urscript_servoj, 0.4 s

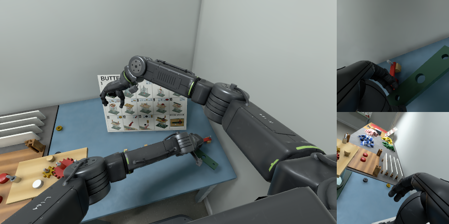R joints 66 10 -69 59 95 -55 -30, 580 86 264, -15 23 -96, 36 92 16, 46, tips 13 10 104, 20 68 105, 5 69 105, -9 34 55, -18 33 50. L joints 45 -6 -91 68 27 -45 32, 400 -216 66, 0 0 -100, -54 84 0, 27, tips 13 -19 104, 19 -59 105, 6 -59 105, -8 -34 48, -18 -35 43. Torso joints 856. Base. Camera 128 -21 739, 60 -15 -79, -25 -97 0
servoj([1.1587, 0.1668, -1.2045, 1.0382, 1.6528, -0.9607, -0.5265]) # right
rq_move(111) # right
set_thumb([0.013, 0.010, 0.104]) # right
set_index([0.020, 0.068, 0.105]) # right
set_middle([0.005, 0.069, 0.105]) # right
set_ring([-0.009, 0.034, 0.055]) # right
set_little([-0.018, 0.033, 0.050]) # right
servoj([0.7850, -0.1122, -1.5896, 1.1887, 0.4713, -0.7856, 0.5540]) # left
rq_move(169) # left
set_thumb([0.013, -0.019, 0.104]) # left
set_index([0.019, -0.059, 0.105]) # left
set_middle([0.006, -0.059, 0.105]) # left
set_ring([-0.008, -0.034, 0.048]) # left
set_little([-0.018, -0.035, 0.043]) # left
set_torso([0.856])
set_base([0.000, 0.000, 0.0000])

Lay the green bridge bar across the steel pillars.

servoj([1.1593, 0.1679, -1.2045, 1.0405, 1.6526, -0.9611, -0.5249]) # right
set_thumb([0.013, 0.011, 0.104]) # right
set_index([0.020, 0.069, 0.105]) # right
set_little([-0.018, 0.033, 0.049]) # right
servoj([0.9137, 0.1299, -1.4910, 1.7180, 0.5369, -1.1088, 0.6561]) # left
rq_move(215) # left
set_thumb([0.014, -0.033, 0.101]) # left
set_index([0.019, -0.052, 0.104]) # left
set_middle([0.005, -0.052, 0.103]) # left
set_ring([-0.009, -0.035, 0.047]) # left
set_base([0.000, 0.000, -0.0002])
